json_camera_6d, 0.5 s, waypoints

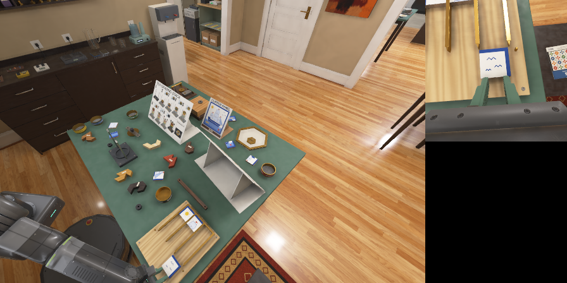R -201 528 702, 39 31 87, 69 53 -50, 26. Base. Camera 1728, -1 -68 -73
{"arm": {"position": [-0.201, 0.528, 0.702], "rotation": [0.615, -0.788, 0.009, 0.687, 0.531, -0.496], "gripper": 0.026}, "base": [0.000, 0.000, 0.000]}

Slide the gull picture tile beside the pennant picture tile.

{"arm": {"position": [-0.196, 0.524, 0.705], "rotation": [0.617, -0.787, 0.005, 0.680, 0.530, -0.506], "gripper": 0.016}, "base": [0.000, 0.000, 0.000]}
